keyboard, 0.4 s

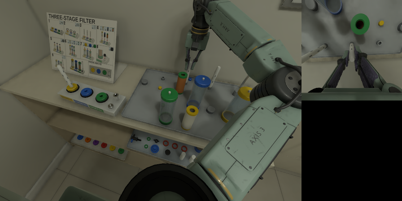R 188 356 533, 0 100 0, -93 0 36, 14. Base. Head 18 49. Camera 1326, 0 75 66, 100 0 0

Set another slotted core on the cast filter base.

> a35 r29 s7 x6
